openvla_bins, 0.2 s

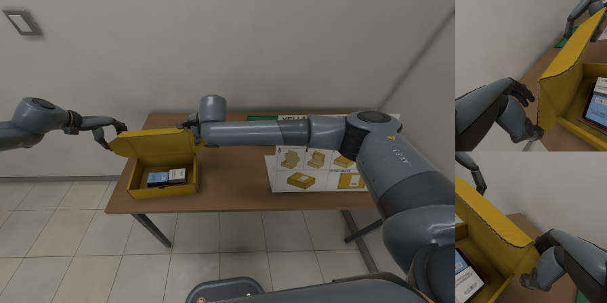R -124 -53 660, -16 67 73, -37 -73 58, 38, tips 17 19 124, 26 74 125, 6 73 125, -15 75 121. L -411 -39 648, 13 67 73, -40 71 -58, 51, tips 17 -13 123, 27 -81 124, 6 -81 125, -16 -81 121. Base. Head -7 49. Camera 1378, 0 -66 -75

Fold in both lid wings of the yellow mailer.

128 128 128 126 137 145 81 128 130 128 128 127 128 128 125 128 128 126 128 128 128 128 128 128 128 143 128 128 128 128 128 128 128 128 128 128 128 128 128 128 128 128 128
